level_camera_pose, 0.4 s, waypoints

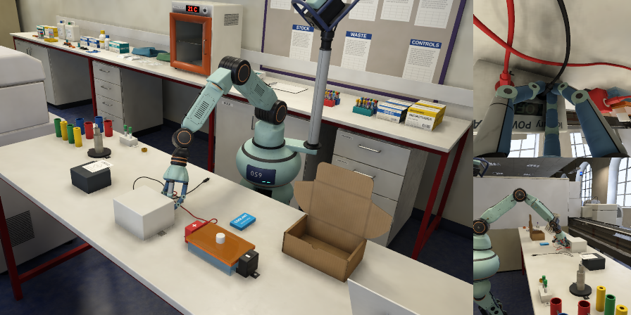R -195 750 1205, -10 86 -50, 75 -26 -61, 4, tips 0 -20 145, 6 2 147, -3 2 147. Base. Camera 1697, 2 41 91, 100 -5 0
R451687551490586450575474439004t500500500i500500500m500500500 B500500500

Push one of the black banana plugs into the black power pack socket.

R451688551489586450575474440049t500532479i458477452m539478452
